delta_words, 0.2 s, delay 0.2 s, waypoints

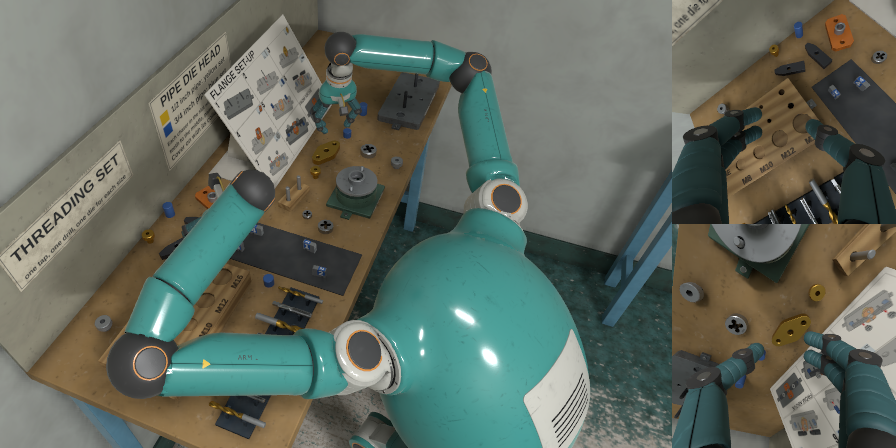R 1 839 1109, -5 99 16, -97 -1 -24, 44, tips 0 -31 146, 12 30 146, -12 30 147. L -245 789 684, -48 82 31, 81 27 53, 48, tips 0 33 145, 12 -32 146, -12 -32 147. Base. Camera 980, 0 74 67, 100 0 0

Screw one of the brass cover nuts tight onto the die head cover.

R left 42 down 40 near 39 tipnear 6 ccw 37 tipright 6 close 1t500500500i500500500m500499500 L left 52 up 10 near 52 tipaway 12 ccw 13 open 1t500500500i500500500m500500500 B499500500
